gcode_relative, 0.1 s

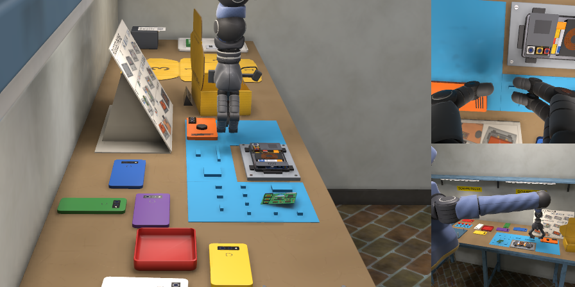R 866 -500 47, 1 0 -100, -26 96 0, 33, tips 0 -29 159, 15 27 160, -15 27 160. Base. Camera 515 1228 622, 20 -92 -33, -97 -22 3

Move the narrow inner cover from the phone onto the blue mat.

G91 G1 X-14.9 Y16.7 Z0.5 A0.0 B0.0 C0.0 S33.0
